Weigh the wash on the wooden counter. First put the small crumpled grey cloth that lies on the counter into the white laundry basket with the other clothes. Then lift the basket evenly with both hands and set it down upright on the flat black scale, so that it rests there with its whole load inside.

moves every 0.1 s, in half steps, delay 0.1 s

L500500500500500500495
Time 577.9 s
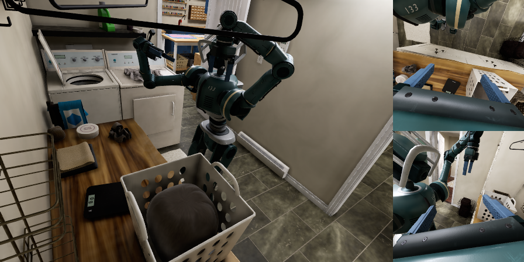C533 R470572533580514441450462422110e434631599 L531570472500600500552500415110e597551472

R496504499504504499500 L501504490501494501500
R493512496511510494500 L504510473503482506490e512518472
R487520493521518490500 L507518451506466511500e522532459
R480526489530526485500 L509524429510454516490e531538463
R477532489534532483500 L511528417513446518500e538540471
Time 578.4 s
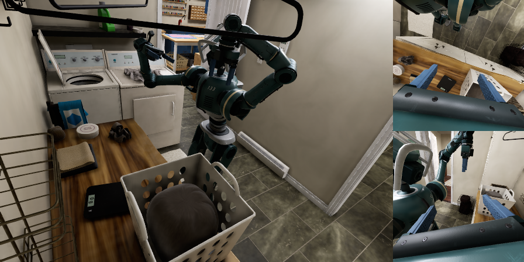C533 R468575532575517435440474424110e434631602 L532573464494600503567506426092e599555467

R476536490537534483500 L511528414511440520490
R475536491538536482500 L511530414511438520500
R473536490538536482500 L512530412513440518492
R473536490536536482500 L512532410514440520500
R473538490536536482500 L511532408514438520493
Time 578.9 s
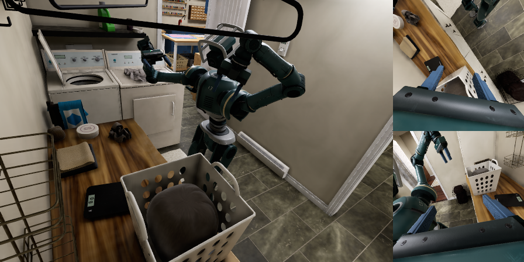C533 R461584529555531422417509445110e435628616 L535581441473596506593527474070e609566460

R473538493536536482500 L511532408515438519500e526534486
R472540494536538482500 L512534407517438517494e521530490
R472540494536538482500 L512536404518438519500
R473542493536538482500 L514536403518438519495
R472542494534538483500 L512538401521438519500
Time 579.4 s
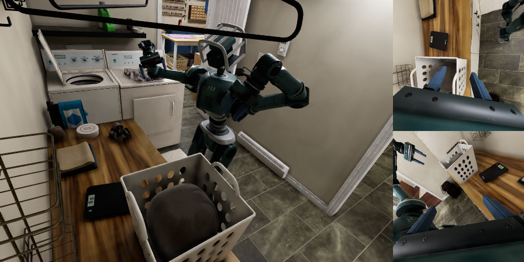C533 R454595527534550420408537484110e436622624 L538590415454589500584543534052e616576455

R470544496533538485500 L512538401521438519496
R470548496533538485500 L514540400524438519500
R469550494533540485500 L515542398525438520500
R468550495533542485500 L514544397527438519500e489512483
R465552495530542485500 L512544398527440519497
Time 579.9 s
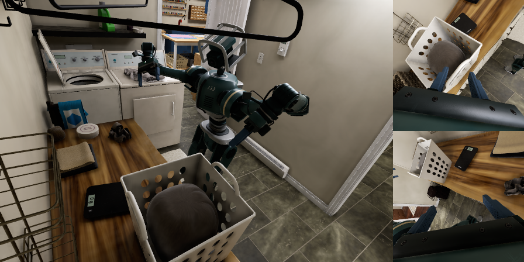C533 R445608525514570430418548531110e436616623 L542601388442581489541540582047e616584450

R462558495527542487500 L512544401528440520500
R460562497528544489500 L514546400530440521500
R459562495527544490500 L512546398531442523500
R458566494524546493500 L511546400531442523500
R456568495521544499500 L511542408528446520500
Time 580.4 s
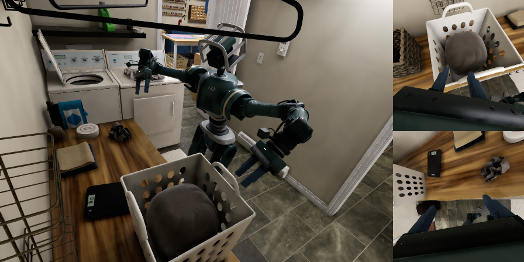C533 R434626524496586450448541575110e434614618 L546615358436573476478512597044e607590440

R458564497518542502500 L511536419525456517500
R458562497516540502500 L509530432520464514500
R456566495517542503500 L505524448514472511500
R452570497517546503500 L502514465508482509500
R453572498518548504500 L500506483503492503500
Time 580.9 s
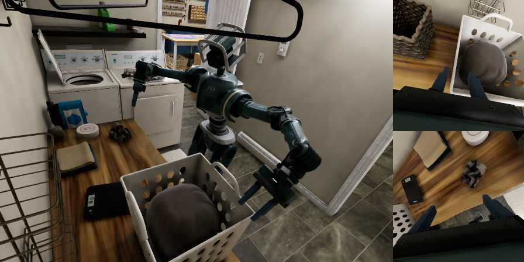C533 R423642522479592468478528594110e433616612 L548622342436571469449492586044e595593433

R453572498518548504500 L499502496500498500500
R453572498518546504500
R453574498517546503500
R455570497516544504500 L500500500
R462562498516538504500
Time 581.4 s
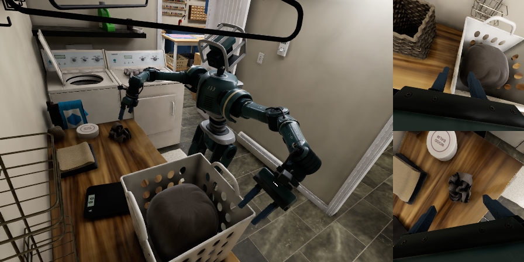C533 R409664522468595498525511596110e432621597 L548623341436570468448491585044e593593432

R473546498510526504500
R482528498506516503500
R492512500
R499502499500502500500
R501500499
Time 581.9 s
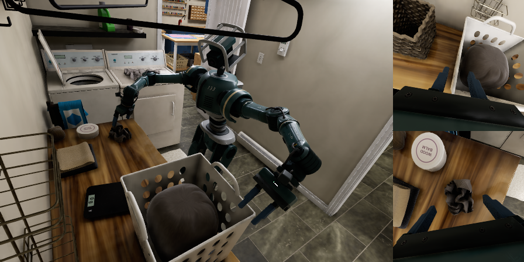C533 R404671521466594508539506592110e433624591 L548623341436570468448491585044e593593432

hold
R496502501500502500500 L497504500
R486512503500506500500 L492514497
R479528501500510500500 L486526494
R477544500500512500500 L477536491
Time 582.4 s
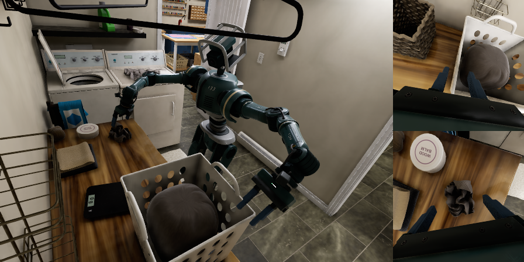C533 R402674522467594509542506590110e433625590 L546626340436570468448491585044e592594432

R482554501500508500500 L473540490
R490554501500504500500 L475538488
R497552500 L477532489
R501552499 L480526491
R501550501 L486518494
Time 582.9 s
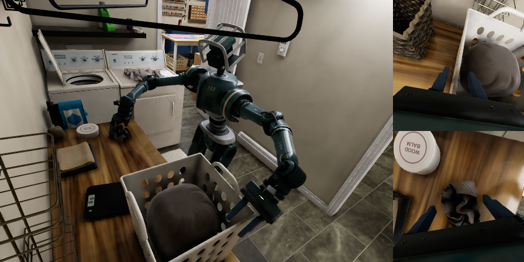C533 R399688521468594511546506588110e434631589 L540635338436570469448491585044e587598429

R499542501 L493508496
R500530500 L499502499
R501514499
hold
hold
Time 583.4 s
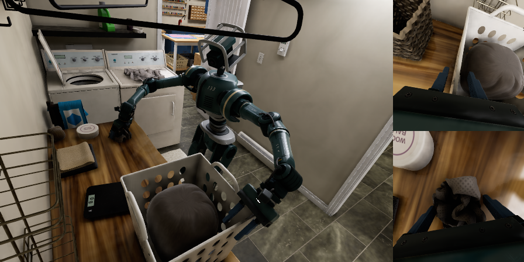C533 R399695521467594511546506588110e435635588 L539636337436570468448491585044e586598429

R499500501500500500460 L500500500500500500460
R499500501500500500460 L500500500500500500460
R500500500500500500460 L500500500500500500461
R500500500500500500490
R500500500500500500490
R500500500500500500490
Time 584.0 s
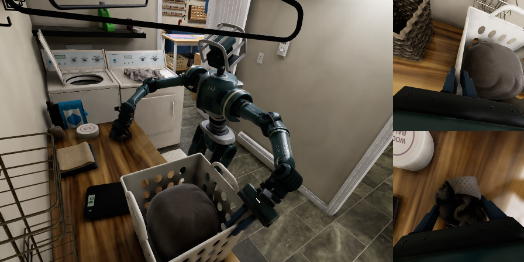C533 R399695522467594511546506588090e435635588 L539636337436570468448491585012e586598429

R500500500500500500490
R500500500500500500490
R500500500500500500490
R500500500500500500490
R500502500500500500490
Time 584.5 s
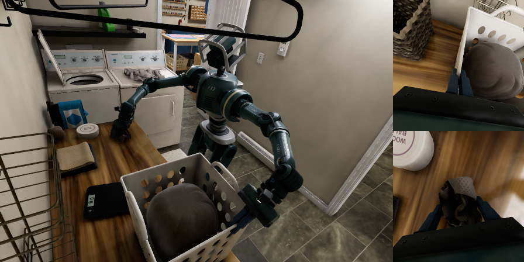C533 R399695521467594511546506588075e435634588 L539636337436570469448490585005e586598429

R500502500500500500490
R501502501500500500490
R500502503500500500490
R499502501500500500490
R499502501500500500490
